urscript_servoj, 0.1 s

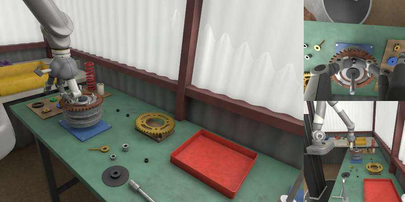R joints -43 10 -17 136 -5 39 -85, 378 163 885, 0 0 -100, -14 99 0, 7, tips 0 -16 159, 30 124 157, 0 13 161, -30 124 157. Torso joints 705. Base. Camera 140 -581 1243, 61 66 -44, 75 -66 5
servoj([-0.7566, 0.1763, -0.2939, 2.3797, -0.0909, 0.6872, -1.4914])
rq_move(244)
set_thumb([0.000, -0.016, 0.159])
set_index([0.030, 0.124, 0.157])
set_middle([0.000, 0.013, 0.161])
set_ring([-0.030, 0.124, 0.157])
set_torso([0.705])
set_base([0.000, 0.000, 0.0000])

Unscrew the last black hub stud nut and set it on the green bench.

servoj([-0.7623, 0.1768, -0.2977, 2.3828, -0.0874, 0.6830, -1.6299])
rq_move(255)
set_thumb([0.000, -0.012, 0.156])
set_index([0.030, 0.121, 0.160])
set_middle([0.000, 0.005, 0.156])
set_ring([-0.030, 0.119, 0.162])
set_base([0.000, 0.000, 0.0002])
